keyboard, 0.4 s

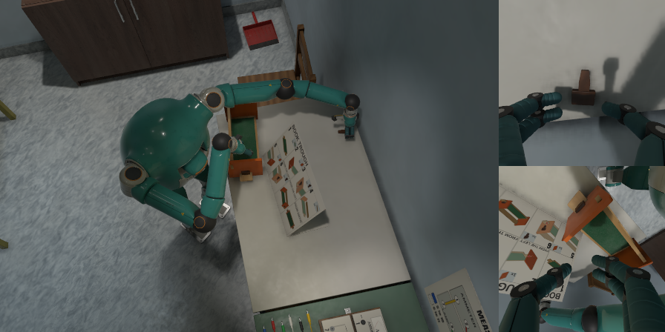R -109 1538 812, 28 89 37, -79 -1 62, 29, tips 0 -24 145, 12 22 146, -12 23 147. L 380 1793 1035, 8 100 0, 0 0 100, 52, tips 0 35 132, 12 -34 133, -12 -34 133. Base. Camera 1827, -5 90 43, 100 6 0

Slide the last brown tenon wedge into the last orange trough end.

R> x1 L> d5 f29 w4 l1
